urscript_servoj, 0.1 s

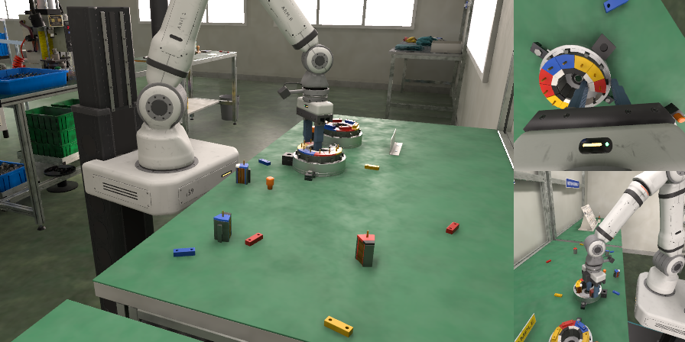R joints -35 14 129 0 37 160, 376 224 49, 0 0 -100, -82 57 0, 43. Torso joints 444. Base. Camera 848 -796 389, -50 79 -35, 84 54 1
servoj([-0.6187, 0.2423, 2.2471, -0.0044, 0.6542, 2.8012])
rq_move(154)
set_torso([0.444])
set_base([0.000, 0.000, 0.0000])

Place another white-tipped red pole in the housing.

servoj([-0.6188, 0.2416, 2.2465, -0.0046, 0.6556, 2.8016])
rq_move(143)
set_base([0.000, 0.000, 0.0003])
